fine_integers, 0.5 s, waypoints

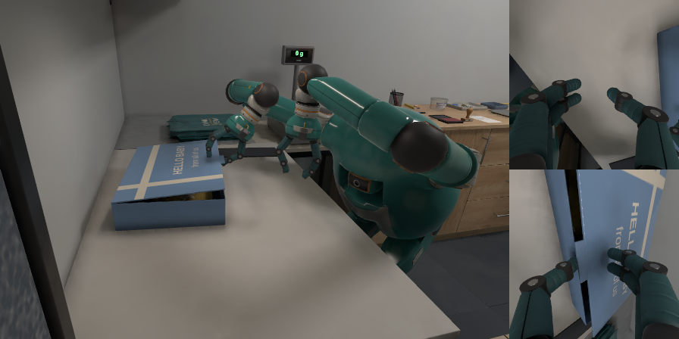R 526 -261 877, 54 -27 -80, 71 -36 60, 36, tips 0 -27 145, 12 26 147, -12 26 147. L 425 -24 901, 8 -2 -100, 65 -76 7, 35, tips 0 27 145, 12 -26 146, -12 -26 146. Base. Camera 995 537 1243, -56 -73 -40, -80 59 4
52572,-26137,87702,21747,13357,4480,3623,0,-2702,14517,1151,2641,14693,-1152,2621,14688,42549,-2355,90054,28986,10707,1072,3538,0,2680,14501,1151,-2572,14644,-1151,-2564,14646,0,0,0

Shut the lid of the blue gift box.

52456,-26120,85965,21892,13408,4457,3567,0,-2661,14522,1151,2631,14699,-1151,2611,14694,42546,-2356,90057,28987,10707,1073,3550,0,2779,14530,1152,-2552,14645,-1151,-2575,14640,-8,5,5
